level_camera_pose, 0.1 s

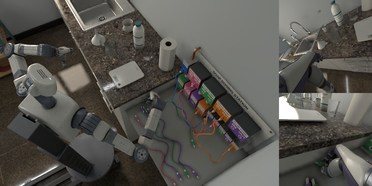R 4 1356 715, -41 90 10, 23 0 97, 4, tips 15 32 124, 16 57 125, 6 44 73, -10 40 65, -21 40 58. L -526 1104 903, 0 100 0, -46 0 -89, 96, tips 15 12 123, 21 -106 124, 4 -106 125, -13 -107 122, -28 -104 102. Base. Camera 1375, -4 87 50, 100 4 0
R501839429459590510523500597004t500500500i500500500m500500500r500500500l500500500 L368776476500600500454500411096t500500500i500500500m500500500r500500500l500500500 B500500500

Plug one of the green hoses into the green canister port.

R500836427459590510523500597000t502520492i503481492m500500497r500500497l500500498
